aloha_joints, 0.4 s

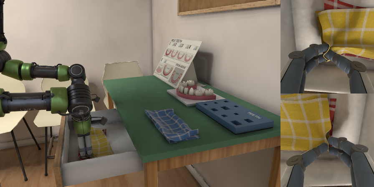R joints -7 -20 103 40 -81 89, 323 -122 717, 1 0 -100, 2 -100 0, 0, tips 0 -7 142, 12 9 145, -12 10 145. L joints -9 -20 103 40 -78 93, 325 114 718, 0 0 -100, 3 -100 0, 0, tips 0 4 142, 12 -6 144, -12 -6 145. Torso joints 642. Base. Camera 333 -838 1147, 26 92 -30, 96 -28 -4
[-0.150, -0.342, 1.796, 0.700, -1.368, 1.630, 0.00, 0.000, 0.004, 0.142, 0.012, -0.006, 0.144, -0.012, -0.006, 0.145, -0.114, -0.344, 1.796, 0.706, -1.416, 1.560, 0.00, 0.000, -0.007, 0.142, 0.012, 0.009, 0.145, -0.012, 0.010, 0.145, 0.642, 0.000, 0.000, 0.000]

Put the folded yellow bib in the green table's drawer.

[-0.151, -0.351, 1.792, 0.703, -1.357, 1.621, 0.00, 0.000, -0.009, 0.134, 0.012, 0.006, 0.139, -0.012, 0.006, 0.139, -0.116, -0.351, 1.789, 0.708, -1.404, 1.552, 0.00, 0.000, 0.007, 0.136, 0.012, -0.003, 0.139, -0.012, -0.003, 0.139, 0.642, 0.000, 0.000, 0.000]
